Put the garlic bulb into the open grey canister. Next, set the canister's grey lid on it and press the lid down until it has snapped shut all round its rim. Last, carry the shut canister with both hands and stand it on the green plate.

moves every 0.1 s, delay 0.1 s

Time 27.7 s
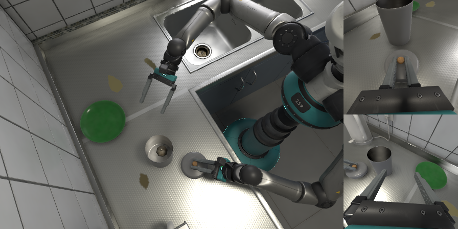C569 R481720338461557428412500548080e550679430 L521748291424559527534500594020e631728259

L499447500
L498445500
L494445502500501500500
L489449504
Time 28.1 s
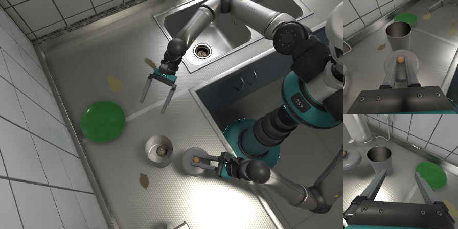C569 R481720338460557428412500548080e550679430 L520726290424559527534500594020e624723255

L474461508
L459476513501501501500
L450491517
L449499517500501501500
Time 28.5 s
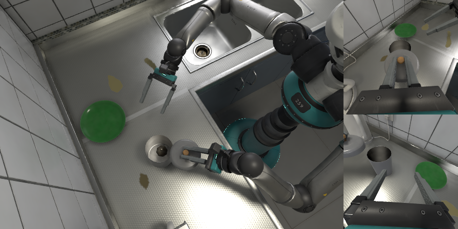C569 R481720338460557428412500548080e550679430 L507711295424559529535500594020e607716255

L452502515
L458504513
L472509509
L486512504
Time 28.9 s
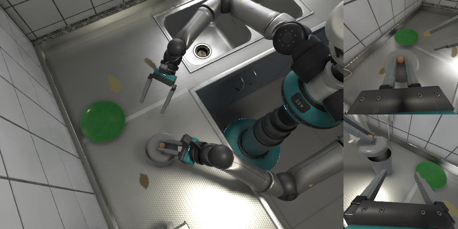C569 R481720338460557428412500548080e550679430 L488712301425559529536500593020e592709264

L495509500500500500500
hold
hold
L500500500
L500501500
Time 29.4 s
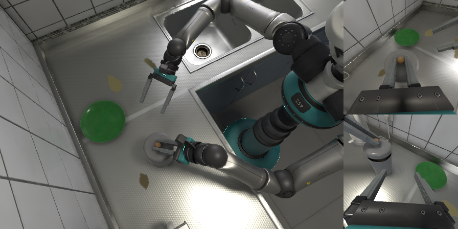C569 R481720338461557428412500548080e550679430 L486715301425559529536500593020e590709266

L500502501
L500504501
L500505501
L501505501
